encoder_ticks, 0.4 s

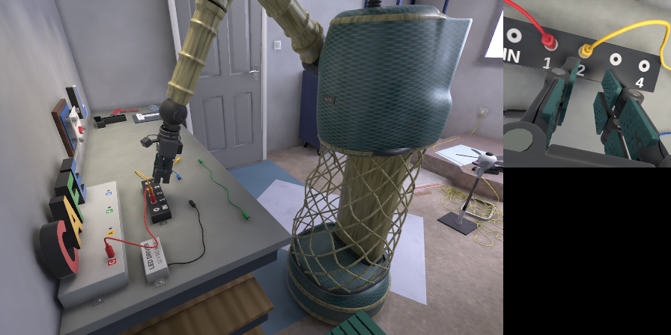R joints 130 -13 2 101 -1 -9 15, 822 -110 97, 33 -6 -94, -3 -100 5, 29. Torso joints 676. Base. Camera 865 717 516, -38 -80 -46, -90 44 -2
3527,1902,2069,3201,2037,1941,2213,29,676,0,0,2048

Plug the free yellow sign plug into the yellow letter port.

3517,1950,2054,3139,1956,1679,2101,40,676,0,0,2048
